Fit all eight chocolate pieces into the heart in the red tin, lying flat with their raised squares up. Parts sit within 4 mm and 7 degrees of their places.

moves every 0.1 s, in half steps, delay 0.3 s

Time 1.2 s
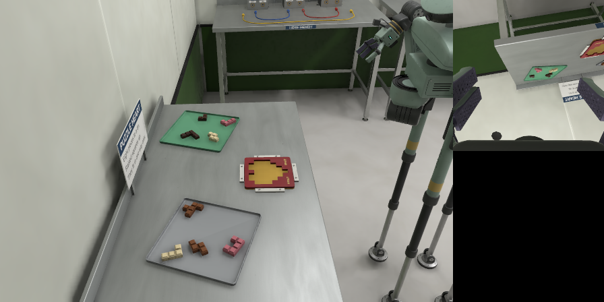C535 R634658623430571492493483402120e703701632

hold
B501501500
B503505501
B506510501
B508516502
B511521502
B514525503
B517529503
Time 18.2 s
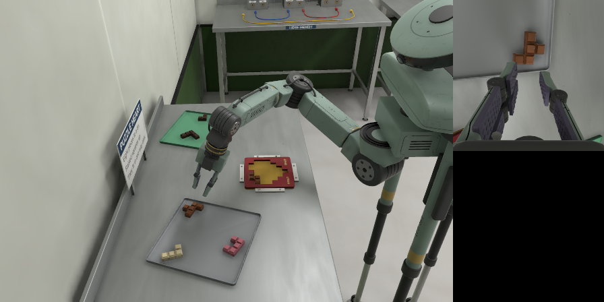C535 R468698472473596500410475535030e546652537

R486526486502504478500
R494512496
hold
hold
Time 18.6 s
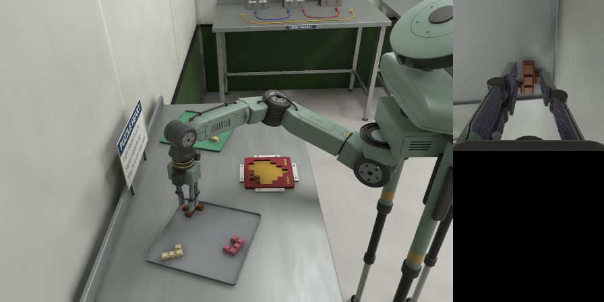C535 R460705465501600500409500541030e531657520

R502516499
R503532501
R501536502500498500500e501512508
R500530500e500508504
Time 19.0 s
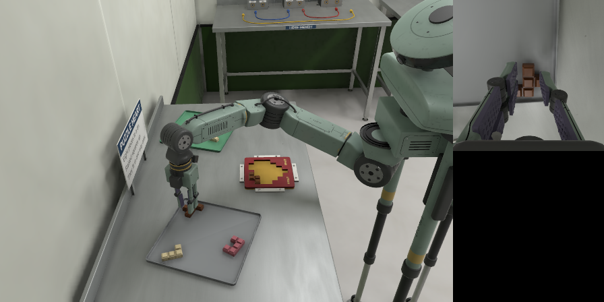C535 R460707465500600500409500541030e530658520

R500518500
R500512500
hold
hold
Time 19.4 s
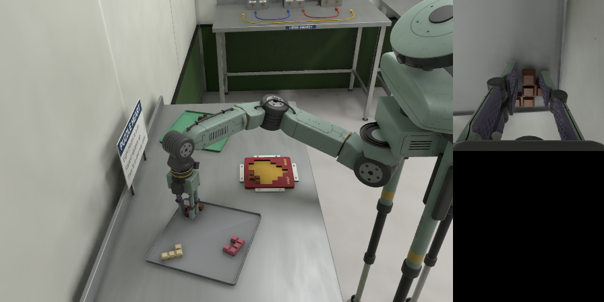C535 R460713465500600500409500540030e530660521

R500500500500500500487
hold
hold
hold
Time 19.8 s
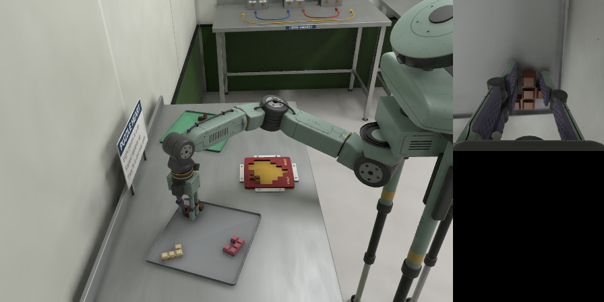C535 R460714465500600500409500540029e530660522

hold
hold
R500500500500500500497
hold
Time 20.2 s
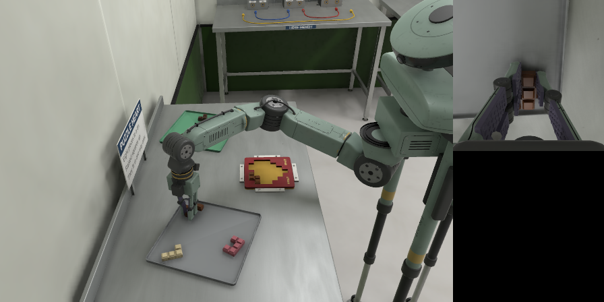C535 R460714465500600500409500540019e530660522

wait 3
R500484500
R500468500498502501500
R505464502499506507500
R511474511500514511500
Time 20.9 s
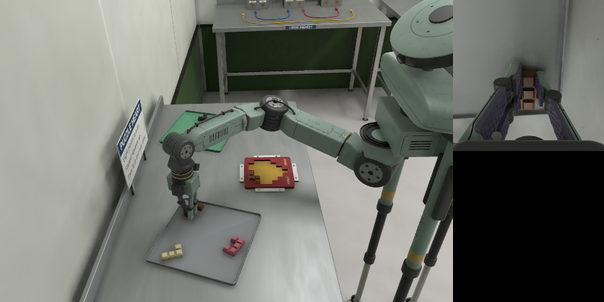C535 R460714465500600500409500540019e530660522

R520478518498526520500e540476546
R529476523493536526500e558470563
R541472533491546532500
R549470541488558533500
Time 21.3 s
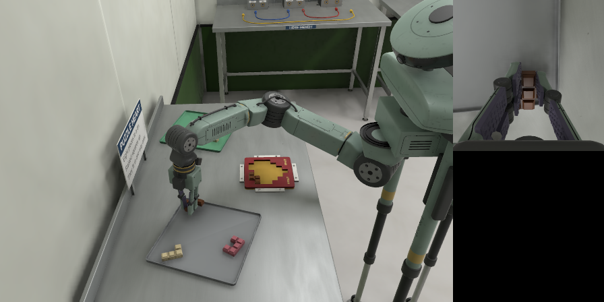C535 R462707467494600500412495547019e535656527

R557474544484566530500
R563480548480572525500e582508568
R569486554475578519500e580520564
R573492557471580509500e578516553
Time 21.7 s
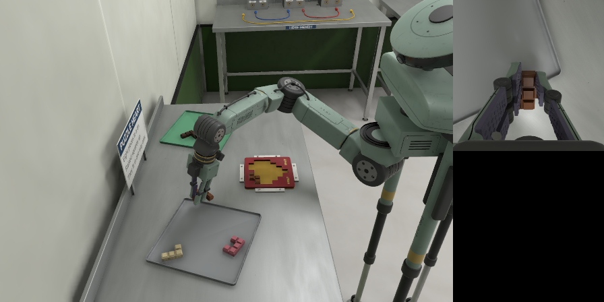C535 R471701474471596500437481576019e552651542

R577498561469586504500e583502544
R578502563470588499500e584498537
R578502563470588499500e586498532
R580504564470588499500e589500527
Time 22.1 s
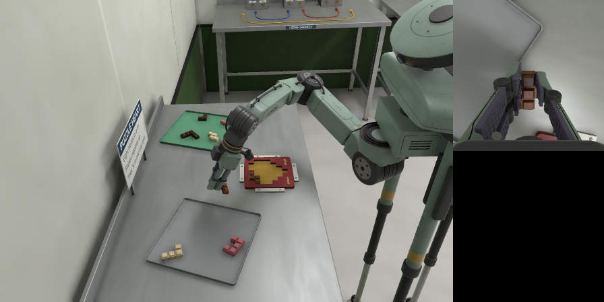C535 R485699485459591503490492599019e570653554

R581506562471586497500e589500522
R581508560474584493500e585500517
R579514556475582486500e575498510
R578518553475578482500e568500507
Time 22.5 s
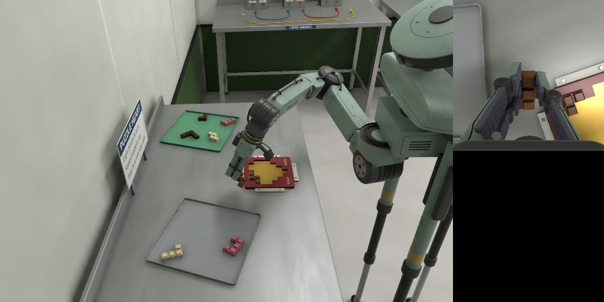C535 R502699498462592508551514585019e589653560

R575520547477572475500e557496503
R568520539478564472500e548496500
R560520532481554473500
R551520525483544474500
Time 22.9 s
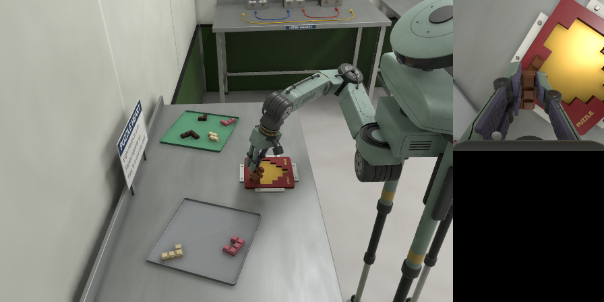C535 R519702509475596510590519540019e604653562

R537518517489532479500
R523516510494520485500
R512514504497510493500
R503510501
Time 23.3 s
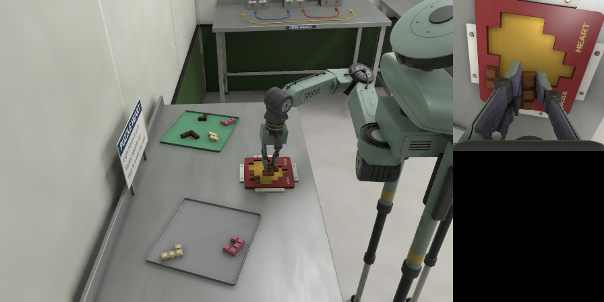C535 R531706516495600502600505503019e611654561

hold
R500502500
hold
hold
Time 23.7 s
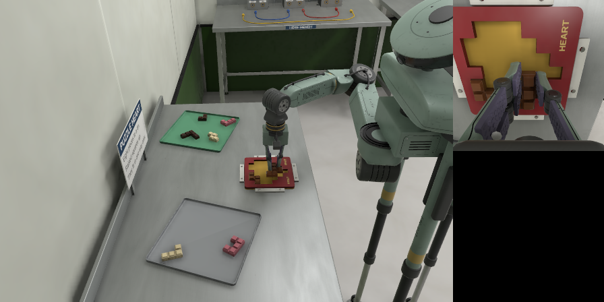C535 R533709517500600500600500496019e611654562

hold
R499502498
R499504498
R499508498
R500510500
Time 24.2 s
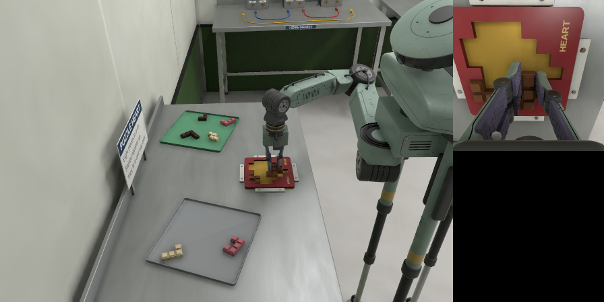C535 R533709516500600500600500496019e611654562

R500512500
R500512500
R500510500
R502508499
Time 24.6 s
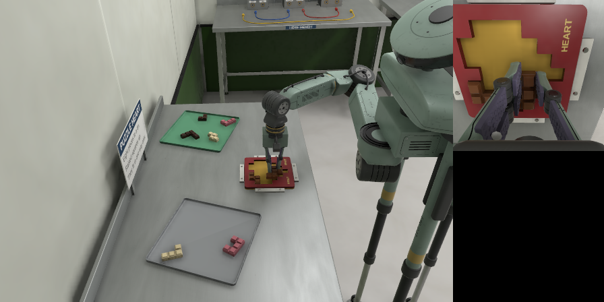C535 R533711516500600500600500496019e611655562

R502506499
R500506500
R500504500
hold
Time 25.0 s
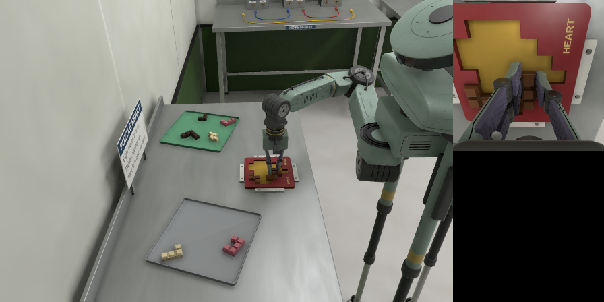C535 R533713516500600500600500496019e611656562

hold
R500500500500500500505
hold
hold
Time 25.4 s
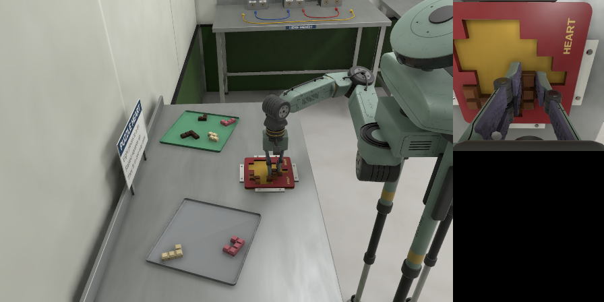C535 R533714516500600500600500496019e611656562

hold
R500486500
R497472499
R490468496502496506500e495480493
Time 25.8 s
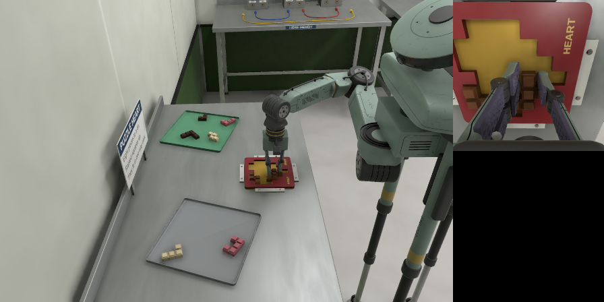C535 R533714516500600500600500496024e611656562

R476474488505490511525
R455474473509480518500
R436472459512470525500
R420470442515462531500
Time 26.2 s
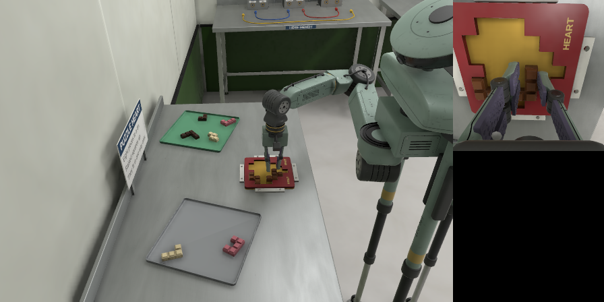C535 R531708515496600502600504500024e610653561

R410470429515456531500e422482489
R406474413514448529500e408482481
R405478400512444525500e397488475
R405484388511438517500e377506468
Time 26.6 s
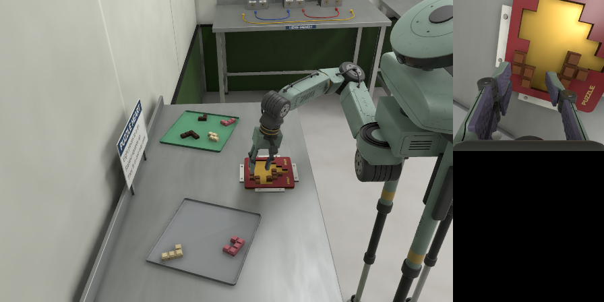C535 R515702504475597508594522527049e596650560

R409490384512436508500e363528461
R414496380513436505500
R419498382515436505500
R418500384517436504500
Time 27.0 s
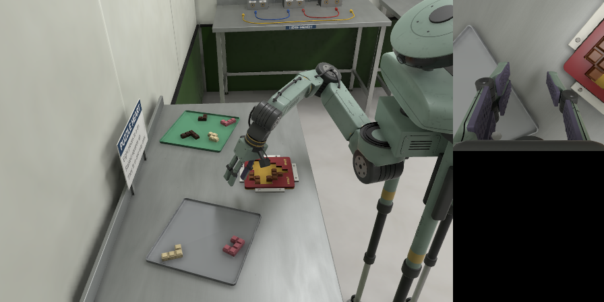C535 R495698481462592502570528565049e571651553

R412506385516434502500e397502417
R414512395516438496500
R418514400518440486500
R429520410519446477500
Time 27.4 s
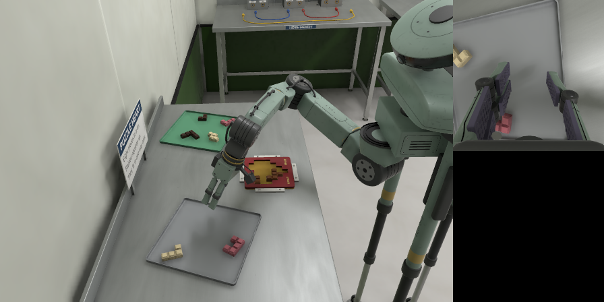C535 R478698457461592495533519592049e547652538

R436524418518452471500
R447526433515460468500
R457526446512466467500e450516378
R470526463511476474500e467508399
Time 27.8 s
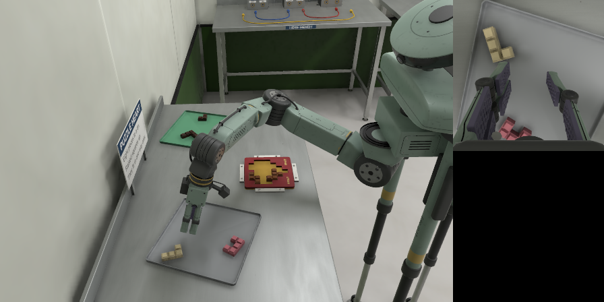C535 R462702438479598495496505600049e527656514

R482520477506484483500e483504431
R491514489503492492500
R497506497501498497500
hold
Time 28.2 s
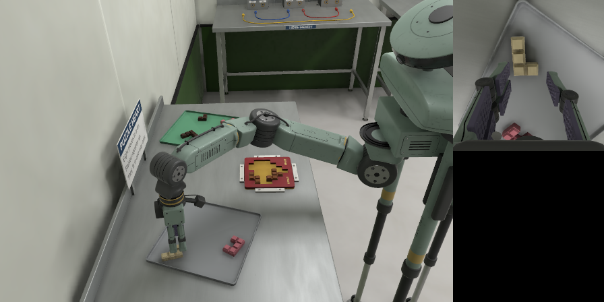C535 R455707429499600499477500597049e519658492

hold
hold
R498510501
R499518503
R501526502500502500500
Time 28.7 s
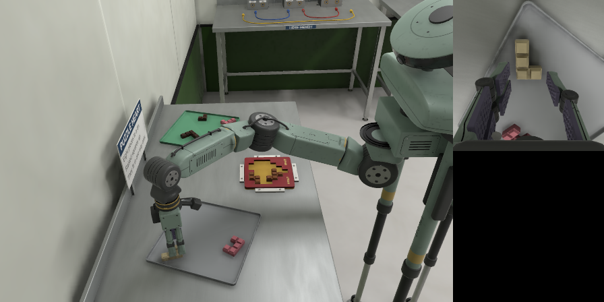C535 R455707428500600500477500597049e519658491

R500524500
R500518500
R500510500
hold
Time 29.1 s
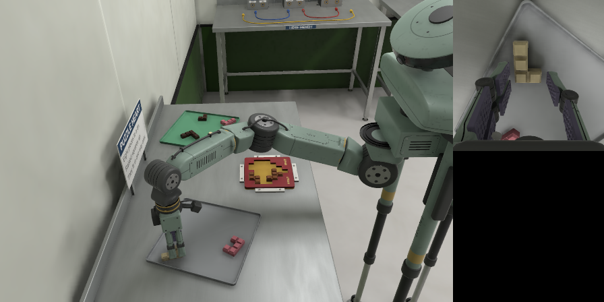C535 R455711429500600500477500597049e519661492

R500502500
R500500500500500500487
hold
R500500500
